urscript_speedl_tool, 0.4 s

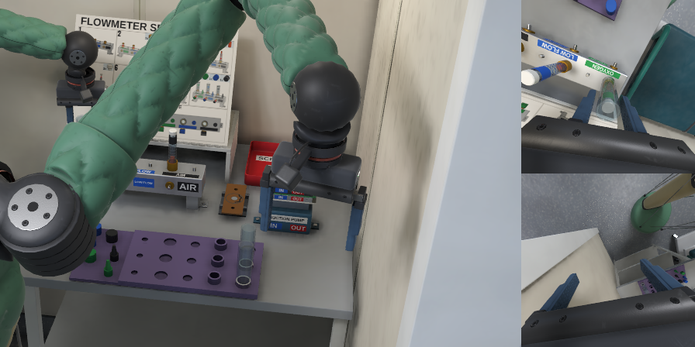R 114 707 959, 0 100 0, -96 0 28, 110. L -358 1080 1833, 1 100 1, -100 1 -9, 44. Base. Camera 1272, 4 54 84, 100 -7 0

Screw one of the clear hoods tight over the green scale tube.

speedl(in_tool([0.000, 0.000, 0.000, 0.00, 0.00, 0.00]), a=5) # right
rq_move(0) # right
speedl(in_tool([0.000, -0.001, 0.000, -0.02, 0.00, -2.10]), a=5) # left
rq_move(153) # left
set_base([0.000, 0.000, 0.000])
